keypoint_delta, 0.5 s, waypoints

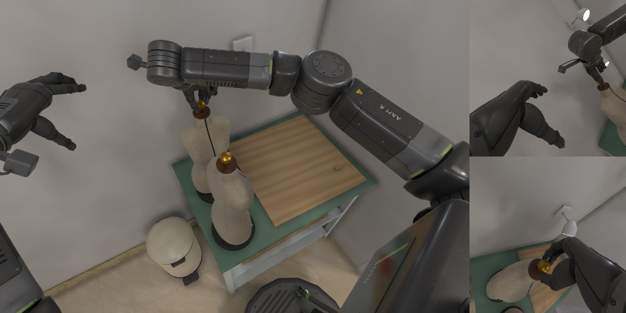R -112 456 535, 3 100 3, 38 -4 92, 21, tips 15 29 124, 24 67 125, 6 64 125, -10 43 56, -22 42 51. L -327 324 353, 9 82 57, -13 58 -81, 96, tips 15 12 123, 21 -106 124, 4 -106 125, -13 -107 122, -28 -104 102. Base. Camera 1640, -3 80 60, 100 3 0

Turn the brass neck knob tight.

R500500500503500495498500506t500499500i500501500m500501500r500500500l500500500 L500500500i500500500m500500500 B500500500
